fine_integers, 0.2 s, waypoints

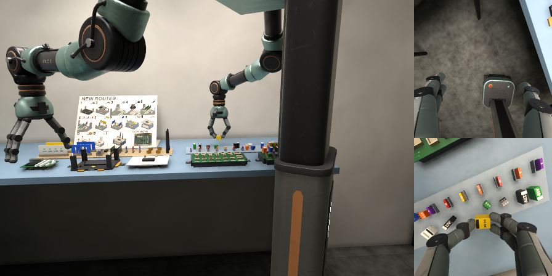R 374 -516 73, 1 -1 -100, 97 23 0, 22, tips 0 -20 145, 12 19 147, -12 19 147. L 545 237 156, 0 0 -100, 0 -100 0, 126, tips 0 75 145, 12 -74 147, -12 -74 147. Base. Camera -186 606 334, 48 -85 -21, -87 -49 -1
37414,-51628,7260,19395,24608,-9,2203,0,-2017,14507,1151,1899,14652,-1151,1893,14651,54509,23699,15588,-31398,0,38,12610,0,7514,14544,1152,-7408,14653,-1152,-7408,14653,0,0,0

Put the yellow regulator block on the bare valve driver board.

33734,-48254,7931,22344,22089,92,732,0,-1493,14341,1152,1511,14547,-1151,1506,14546,54479,23709,15585,-31404,-1,45,12610,0,7515,14544,1151,-7410,14652,-1152,-7410,14652,-13,-2,1
